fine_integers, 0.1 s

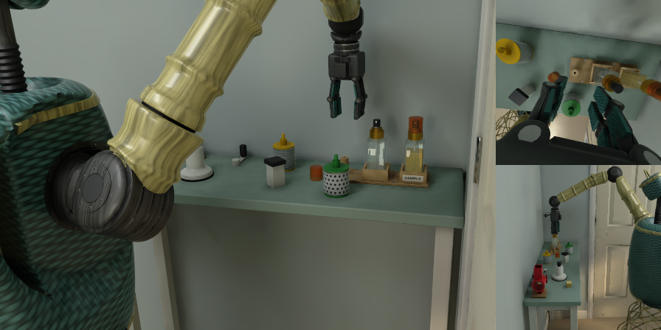R 793 -247 191, 0 -1 -100, 12 -99 1, 49. Camera -430 -871 544, 74 58 -34, 60 -80 -7
79347,-24739,19062,31258,1946,51,4909

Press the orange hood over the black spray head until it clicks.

77715,-21508,16131,31293,999,-46,4910
